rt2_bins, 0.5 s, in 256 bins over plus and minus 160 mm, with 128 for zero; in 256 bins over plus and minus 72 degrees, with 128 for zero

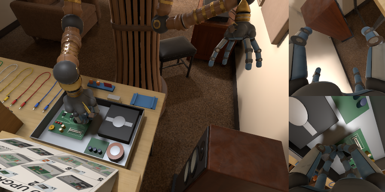R 702 -195 64, 0 0 -100, -8 -100 0, 8, tips 0 -14 179, 15 1 180, 0 13 178, -15 2 180. L 502 489 229, 58 0 -82, 0 -100 0, 195, tips 0 110 179, 110 0 179, 0 -110 179, -110 0 179. Base. Camera 1125 76 753, -63 -1 -78, -2 100 0

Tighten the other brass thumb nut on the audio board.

0 128 128 128 128 128 52 231 128 128 128 128 128 128 128 129 129 129 127 127 128 128 128 128 128 128 0 128 128 128 128 128 128 128 128 128 128 128 128 128 128 128
